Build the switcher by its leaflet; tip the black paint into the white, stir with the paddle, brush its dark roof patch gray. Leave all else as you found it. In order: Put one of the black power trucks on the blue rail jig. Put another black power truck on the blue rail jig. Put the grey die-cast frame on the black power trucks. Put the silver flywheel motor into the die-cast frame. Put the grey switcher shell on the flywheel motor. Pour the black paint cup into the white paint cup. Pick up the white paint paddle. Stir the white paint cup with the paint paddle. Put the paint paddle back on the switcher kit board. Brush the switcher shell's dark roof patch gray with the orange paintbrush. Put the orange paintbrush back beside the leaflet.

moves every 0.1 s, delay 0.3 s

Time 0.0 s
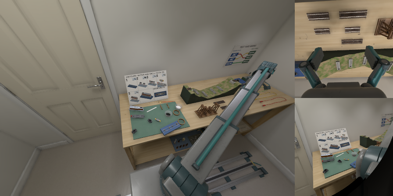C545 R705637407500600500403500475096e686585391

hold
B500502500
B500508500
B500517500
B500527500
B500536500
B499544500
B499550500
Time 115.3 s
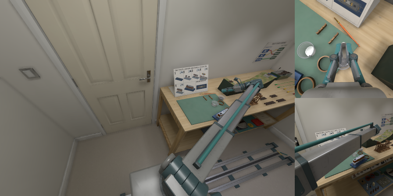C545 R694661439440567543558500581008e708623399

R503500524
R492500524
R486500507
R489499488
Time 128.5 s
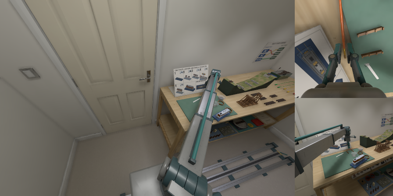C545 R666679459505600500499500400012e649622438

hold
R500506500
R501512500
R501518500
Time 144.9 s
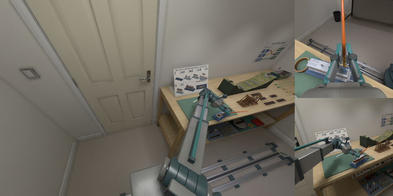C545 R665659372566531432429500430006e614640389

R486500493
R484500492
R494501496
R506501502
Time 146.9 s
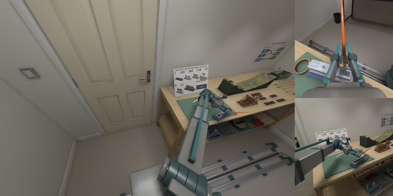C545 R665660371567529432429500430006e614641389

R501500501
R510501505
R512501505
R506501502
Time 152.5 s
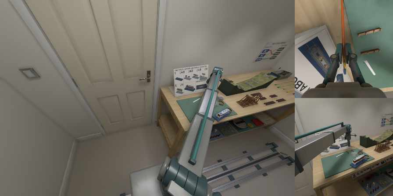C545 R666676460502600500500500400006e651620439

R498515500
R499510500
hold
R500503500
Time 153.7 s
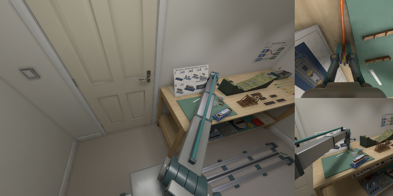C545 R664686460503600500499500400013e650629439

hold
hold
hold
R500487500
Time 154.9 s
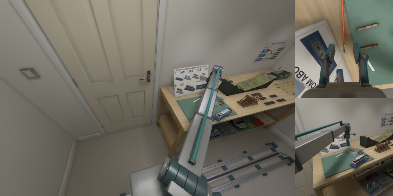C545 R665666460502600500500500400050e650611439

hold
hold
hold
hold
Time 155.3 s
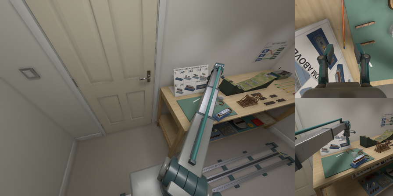C545 R664663460502600500500500400050e650609439

hold
hold
hold
hold
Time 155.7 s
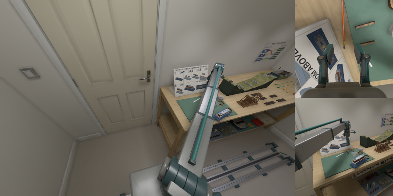C545 R664663460502600500500500400050e650609439

hold
hold
hold
hold
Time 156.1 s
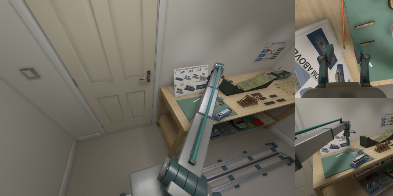C545 R664663460502600500500500400050e650609439

hold
hold
hold
hold
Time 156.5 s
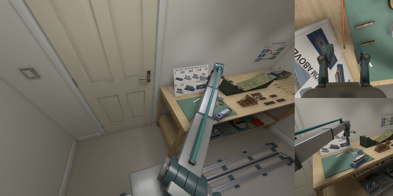C545 R664663460502600500500500400050e650609439

done
